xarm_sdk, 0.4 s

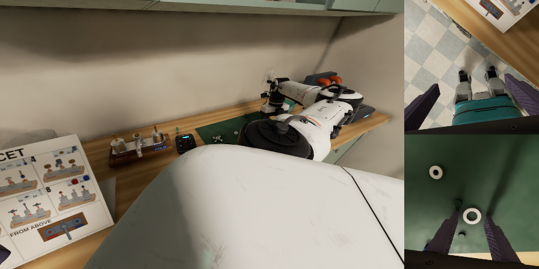R -65 -746 26, -8 13 -99, -85 -53 0, 50. L 304 28 324, 0 0 -100, 0 -100 0, 128. Base. Head -71 39. Camera 97 -81 496, 25 -73 -63, -95 -32 0
right.set_servo_cartesian([-65.0, -745.5, 25.7, 179.9, 9.0, -57.9])
right.set_gripper_position(333)
left.set_servo_cartesian([303.8, 28.4, 324.3, 179.9, 0.0, 0.1])
left.set_gripper_position(850)
base.move(0.0, 0.0, 0.0)
head.move(-71.4, 39.4)

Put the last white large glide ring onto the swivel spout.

right.set_servo_cartesian([-65.1, -744.9, 23.0, 179.9, 8.9, -57.9])
right.set_gripper_position(68)
left.set_servo_cartesian([303.8, 28.6, 324.3, 179.9, 0.0, 0.1])
base.move(0.1, 0.0, 0.0)
